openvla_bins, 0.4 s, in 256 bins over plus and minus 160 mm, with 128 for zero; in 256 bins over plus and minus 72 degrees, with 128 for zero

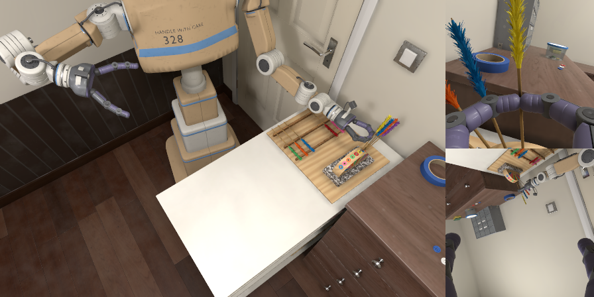R -263 -166 802, 94 16 30, 9 -97 23, 126, tips 0 -74 146, 0 74 147. L 544 -35 1041, 68 62 -39, -71 45 -54, 0, tips 0 7 130, 0 -6 131. Base. Camera 1062, -4 -54 -84

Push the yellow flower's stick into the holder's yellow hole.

128 128 128 128 128 128 255 128 128 128 128 128 128 126 138 139 128 128 128 0 128 128 128 128 128 128 128 128 128
